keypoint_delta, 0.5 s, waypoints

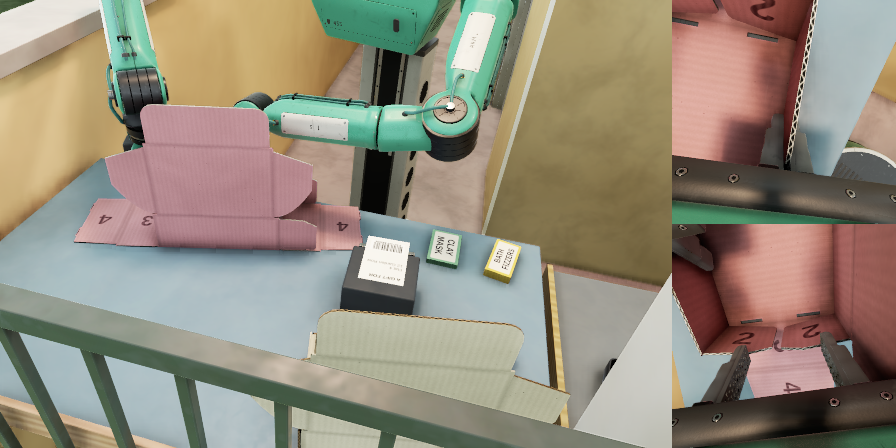R -307 591 829, -2 100 7, 5 7 -100, 72. L -216 658 920, -41 91 -2, -3 1 100, 3. Base. Camera 1461, 3 62 78, 100 -6 0

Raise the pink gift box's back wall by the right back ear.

R494518515502506490503494480 L500518499499499496499499505 B500500500
